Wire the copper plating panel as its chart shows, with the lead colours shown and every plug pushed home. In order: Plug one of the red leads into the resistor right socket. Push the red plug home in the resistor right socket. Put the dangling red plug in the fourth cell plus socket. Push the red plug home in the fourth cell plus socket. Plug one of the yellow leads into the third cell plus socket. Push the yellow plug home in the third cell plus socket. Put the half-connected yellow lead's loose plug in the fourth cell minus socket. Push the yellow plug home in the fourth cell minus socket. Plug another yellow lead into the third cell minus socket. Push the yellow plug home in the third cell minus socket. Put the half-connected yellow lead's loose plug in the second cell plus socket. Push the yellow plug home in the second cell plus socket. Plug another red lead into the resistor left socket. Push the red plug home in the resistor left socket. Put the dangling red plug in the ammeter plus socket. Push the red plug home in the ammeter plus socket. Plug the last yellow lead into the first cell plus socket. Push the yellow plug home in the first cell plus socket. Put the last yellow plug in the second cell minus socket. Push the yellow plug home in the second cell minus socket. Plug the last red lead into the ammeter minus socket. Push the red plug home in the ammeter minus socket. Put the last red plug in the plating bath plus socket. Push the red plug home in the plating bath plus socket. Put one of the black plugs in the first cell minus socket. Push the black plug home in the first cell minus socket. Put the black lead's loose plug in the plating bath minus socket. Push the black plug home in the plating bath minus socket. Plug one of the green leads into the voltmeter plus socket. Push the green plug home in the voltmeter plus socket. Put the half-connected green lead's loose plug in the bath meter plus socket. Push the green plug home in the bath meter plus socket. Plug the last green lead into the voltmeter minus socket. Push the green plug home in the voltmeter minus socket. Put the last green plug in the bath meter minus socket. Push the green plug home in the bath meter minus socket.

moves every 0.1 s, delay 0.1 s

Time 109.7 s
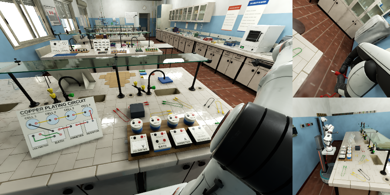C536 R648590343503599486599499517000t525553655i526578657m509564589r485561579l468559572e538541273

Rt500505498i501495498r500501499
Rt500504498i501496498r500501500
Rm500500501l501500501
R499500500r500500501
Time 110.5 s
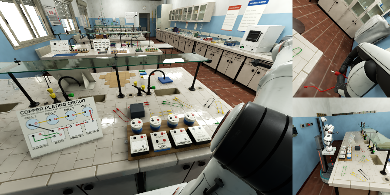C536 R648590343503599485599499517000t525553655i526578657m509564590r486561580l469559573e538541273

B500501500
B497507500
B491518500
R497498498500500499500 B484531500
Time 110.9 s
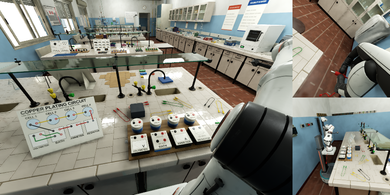C536 R648591343503599485599500517000t525553655i526578657m509564590r486561580l469559573e537541273

B479542500
R498499498 B476549500
B475552501
B475551501
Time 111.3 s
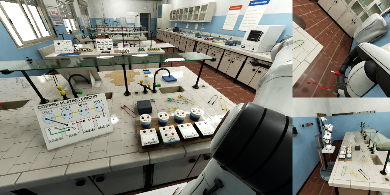C536 R648590343503599485599499517000t525553655i526578657m509564590r486561580l469559573e538541273

B477547500
B480540500
B485530500
R501500501 B491518500
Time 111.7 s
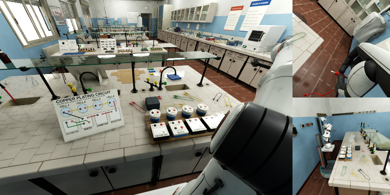C536 R649590344504599485599498517000t525553655i526578657m509564590r486561580l469559573e539541274

hold
Rt501505498
hold
Rt500504498
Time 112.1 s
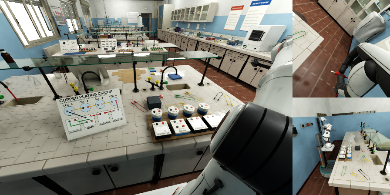C536 R648591343504599485599499517000t525553655i526578657m509564590r486561580l469559573e538541273

hold
hold
hold
hold
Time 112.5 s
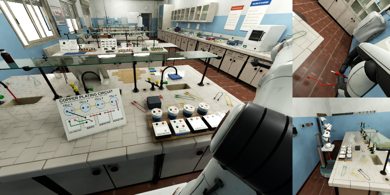C536 R648590343504599485599499517000t524553655i526578657m509564590r486561580l469559573e538541273

hold
hold
hold
hold
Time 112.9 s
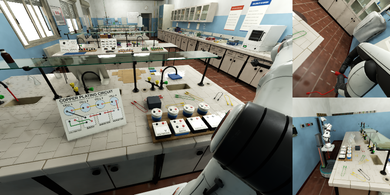C536 R648590343504599485599499517000t524553655i526578657m509564590r486561580l469559573e538541273

hold
R499513503
R499528506
R499542508t501505498
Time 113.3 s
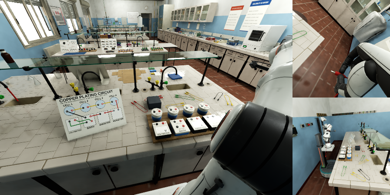C536 R648599345504599485599499517000t524553655i526578657m509564590r486561580l469559573e538541273

R499549510500501501500
R498555512503505503500t501506497i501495497
R497555514507510506500t501507497i501494497m500500499r500500499
R498541513511518510500t501508496
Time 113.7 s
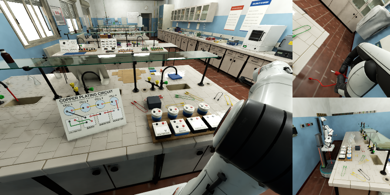C536 R647620350497599489600504509000t525553655i526578657m509564590r486561580l469559573e542542277

R500522512513524514500t501509496i501493496l501500499
R500510511514527516500t501509495i501492495
R499507511513528517500
R498505511512528517500
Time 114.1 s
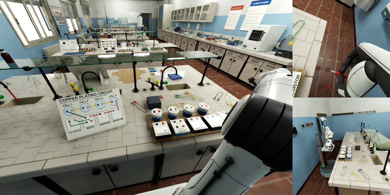C536 R646627358472594518589532468000t525553655i526578657m509564589r486561580l469559572e551545284

R498505511512528517500
R498505511511528517500
R497506511510528518500
R496506512508528519500
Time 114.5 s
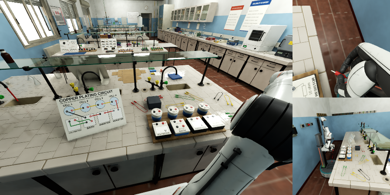C536 R644629363464583543562556445000t525553655i526578657m509564589r486561579l469559572e560548289

R497506511507528520500
R496506512507528520500
R495506512507527520500
R495505512506526521500
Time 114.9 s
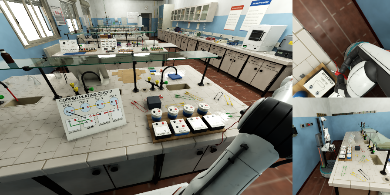C536 R643631370466567566515574434000t525553655i526578657m509564589r486561579l469559572e568552291

R495506512505526522500
R494506513504526522500
R494506513504525523500
R494505513504524524500
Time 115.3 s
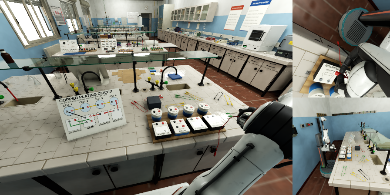C536 R641633377476553582464573442000t525553655i526578657m509564589r486561579l469559572e575557293

R494506514503523524500
R494505514503522525500
R494505514503522526500
R494505514503521527500
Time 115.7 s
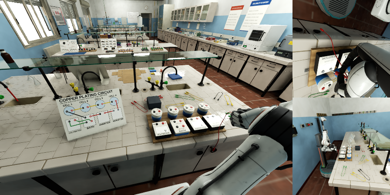C536 R640635384489544589422552465000t525553655i526578657m509564589r486561579l469559572e580560293

R494505515504519527500
R494506517504518528500
R493506520504518527500
R492509529504517522500
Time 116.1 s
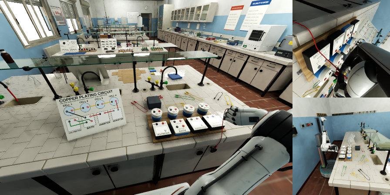C536 R638638394500538593401510496000t525553655i526578657m509564589r486561579l469559572e585564294

R491511536503515516500
R491514537502512509500
R492514532502509502500
R493514524501507499500
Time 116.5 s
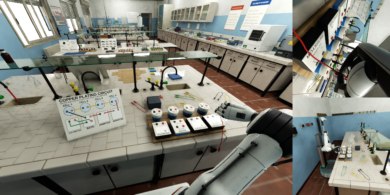C536 R636644409511537592401498512000t525553655i526578657m509564589r486561579l469559572e585566299

R494512517500505499500
R496507509500503499500
hold
R498499499
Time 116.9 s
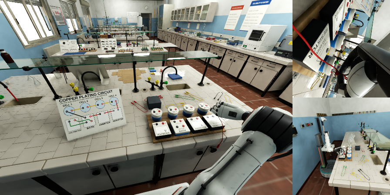C536 R635647413514537592401498516000t525553655i526578657m509564589r486561579l469559572e584567301

Rt500506497i501493497
Rt500504498i501496498
Rl500500501
Rm500500501
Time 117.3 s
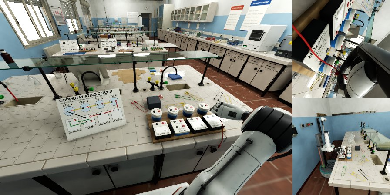C536 R635647413514537592401499516000t525553655i526578657m509564589r486561580l469559572e583566301

hold
hold
hold
hold
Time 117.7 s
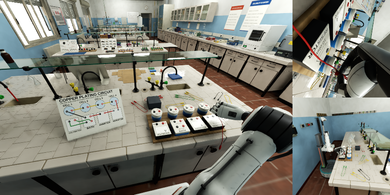C536 R635647413514537592401499516000t525553655i526578657m509564590r486561580l468559573e583566301

hold
hold
hold
hold
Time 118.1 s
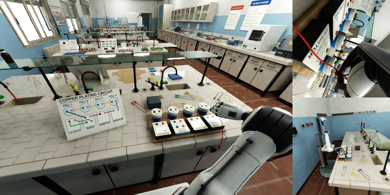C536 R635647413514537592401499516000t525553655i526578657m509564590r486561580l468559573e583566301

hold
hold
hold
hold
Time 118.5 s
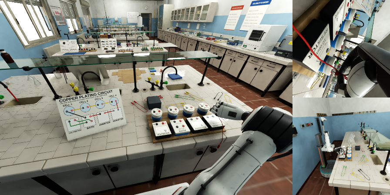C536 R635647413514537592401499516000t525553655i526578657m509564590r486561580l468559573e583566301

hold
hold
hold
hold
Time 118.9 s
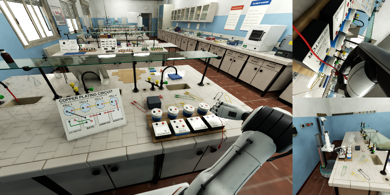C536 R635647413514537592401499516000t525553655i526578657m509564590r486561580l468559573e583566301

hold
hold
hold
hold
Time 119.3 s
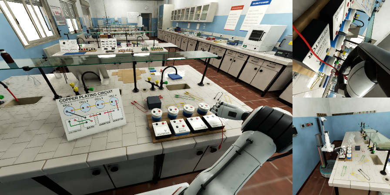C536 R635647413514537592401499516000t525553655i526578657m509564590r486561580l468559573e583566301

hold
hold
hold
hold
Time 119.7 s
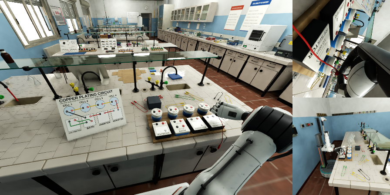C536 R635647413514537592401499516000t525553655i526578657m509564590r486561580l468559573e583566301

hold
hold
hold
hold
